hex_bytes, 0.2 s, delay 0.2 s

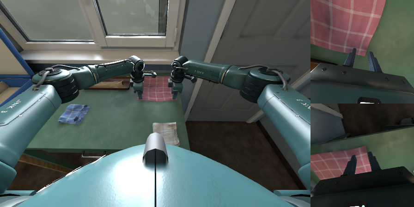R 113 481 476, -1 100 5, 3 5 -100, 36. L -89 480 477, 0 100 5, 1 5 -100, 36. Base. Head 0 50. Camera 1269, 0 76 65, 100 0 0

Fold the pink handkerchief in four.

7FF802829800800800AD4802801822800800800ABE800800800800800
